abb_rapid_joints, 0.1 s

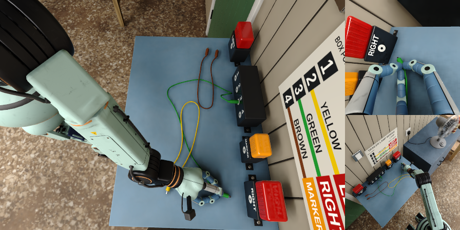R joints 33 59 90 -30 -38 -163, 631 -355 14, 84 -22 -50, -49 11 -86, 4, tips 0 -9 144, 10 2 144, -10 2 144. Torso joints 285. Base. Camera 492 -363 628, -1 39 -92, 100 4 0
MoveAbsJ [33.0,58.8,90.1,-29.5,-38.2,-162.7], vmax, fine, tool0;
g_MoveTo 3.8;
Set_thumb [0.0,-9.1,143.7];
Set_index [9.7,2.3,143.8];
Set_middle [-10.5,1.6,143.6];
Set_torso [285.3];
Set_base [0.0,0.0,0.0];

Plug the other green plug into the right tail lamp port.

MoveAbsJ [33.1,59.7,90.6,-27.4,-42.4,-164.9], vmax, fine, tool0;
g_MoveTo 0.0;
Set_thumb [0.0,-6.4,142.4];
Set_index [1.7,1.2,140.8];
Set_middle [-2.5,1.6,140.6];
Set_base [0.0,0.1,0.0];
